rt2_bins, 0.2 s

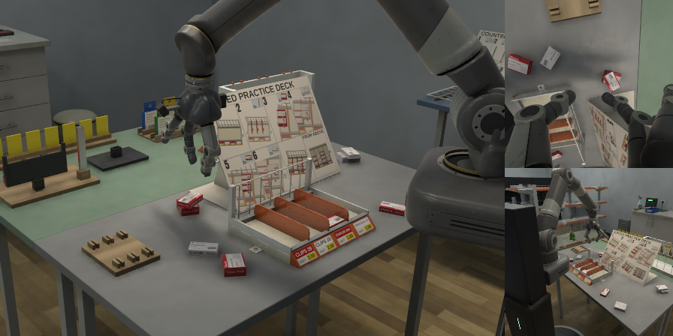R 651 30 169, 3 -4 -100, 82 -58 5, 47, tips 0 -36 176, 30 125 157, 0 34 178, -30 125 157. Base. Camera 20 1178 680, 37 -85 -37, -91 -41 3

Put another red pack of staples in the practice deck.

0 152 107 119 130 129 192 177 128 128 128 128 128 128 128 128 128 128 128 128 128 128 128
